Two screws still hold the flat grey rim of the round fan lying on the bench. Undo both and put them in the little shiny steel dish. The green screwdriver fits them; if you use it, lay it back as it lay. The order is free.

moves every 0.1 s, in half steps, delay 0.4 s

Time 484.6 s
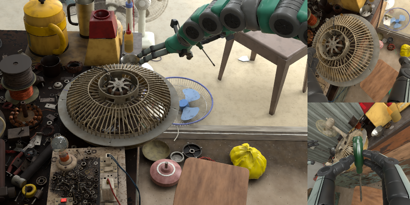C542 R548758621409531472506575566016t500483645i512515646m488517647e649686632 L510736554460582541587521544126t500593634i512408635m488408635e586654492

R424530559484536468500 L429524489520482500500
R424528551487536472500 L433518488520484500500
R430528550489534476500 L439520491518486501500
R435524543492532481500 L448520492516486501500
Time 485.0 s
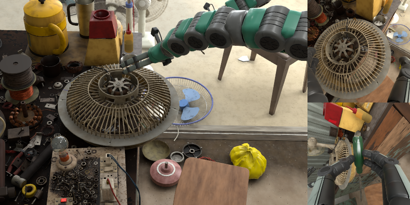C542 R536763638416551483540581543016t500483645i512515646m488517647e633682627 L495740552454576547580513558126t500593634i512408635m488408635e577663489

R440524538493530485500 L457518496513488502500
R442524535493530485500 L465518500510492500500
R436522538493530487500 L472524505506496501500
R432526537496530489500e438556493 L477528508504498501500
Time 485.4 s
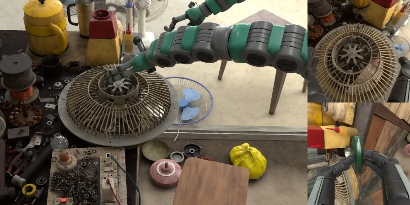C542 R522769648424565496562574524016t500483645i512515646m488517647e617687622 L482744550450570551574504567126t500593634i512408635m488408635e570674488

R436530530499524492500e439560489 L486526511
R443540519499516494500e444570486 L491520506
R447538510 L497510505
R451538499 L498504502
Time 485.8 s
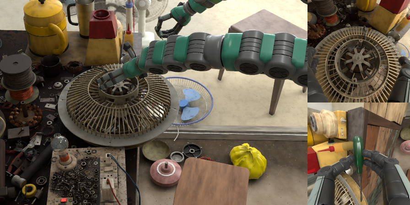C542 R510773656432573506573568507016t500483645i512515646m488517647e607696622 L476749551448567553571500570126t500593634i512408635m488408635e567681490

R461532497
R471520497
R486514501
L500500500
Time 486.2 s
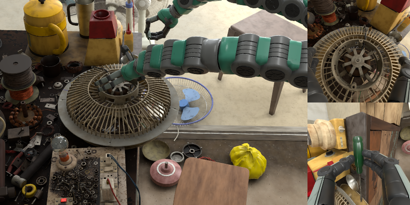C542 R499781659435575509576565501015t500483645i512515646m488517647e597712621 L475751552448567553571500570126t500593634i512408635m488408635e566684492

hold
hold
R500504500502502500500
R498508500506504497500
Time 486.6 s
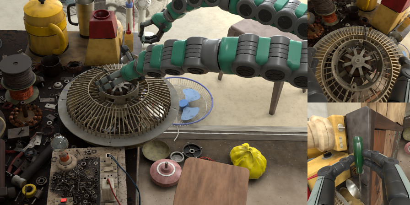C542 R495783659434575510575566502015t500483645i512515646m488517647e595719620 L475752552448567553571500570126t500593634i512408635m488408635e566684492

R493514497509506492500m500485494
R491516498510510490500
R491520496510510490500
R492518500509508494500
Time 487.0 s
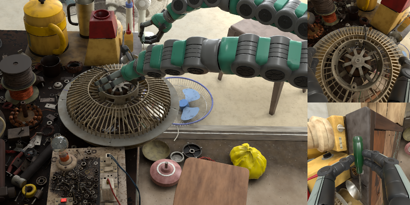C542 R495784659435575512576565502015t500483645i512515646m488517647e594719619 L475751552448567553571500570126t500593634i512408635m488408635e566684492

R494518501507506497500
R496516501504504497500
R496512501
R498512500
